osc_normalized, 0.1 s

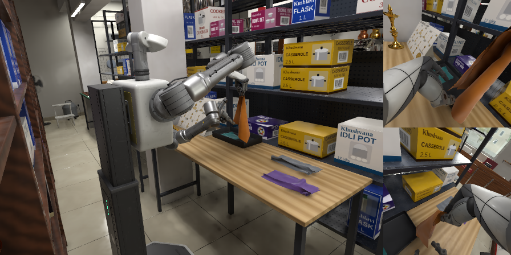R 686 41 367, 16 7 -99, 42 -91 0, 0, tips 17 40 135, 19 53 135, 7 48 68, -11 47 60. L 649 97 193, 72 -25 -65, -33 -94 0, 28, tips 14 -20 134, 17 -81 136, 7 -47 80, -11 -43 71. Base. Camera -340 -1016 597, 51 82 -28, 84 -54 -6

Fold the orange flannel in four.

[0.000, 0.000, 0.000, 0.000, 0.000, 0.000, 1.00, 0.000, 0.000, 0.000, 0.000, 0.000, 0.000, 0.000, 0.000, 0.000, 0.000, 0.000, 0.000, 0.000, 0.000, 0.000, 0.000, 0.000, 0.000, 0.46, 0.000, 0.000, 0.000, 0.000, 0.000, 0.000, 0.000, 0.000, 0.000, 0.000, 0.000, 0.000, 0.000, 0.000, 0.000]
